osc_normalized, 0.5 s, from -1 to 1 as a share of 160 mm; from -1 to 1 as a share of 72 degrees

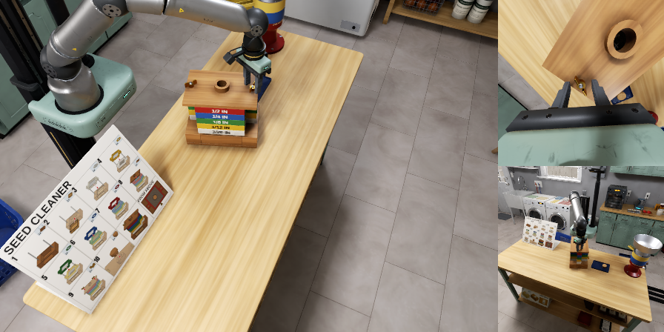R 607 207 223, 0 -1 -100, -90 43 0, 41. Base. Camera 955 -620 1052, -23 53 -82, 91 41 1

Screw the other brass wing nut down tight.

[0.001, 0.000, 0.005, 0.000, 0.000, -0.145, 0.60, 0.000, 0.000, 0.000]
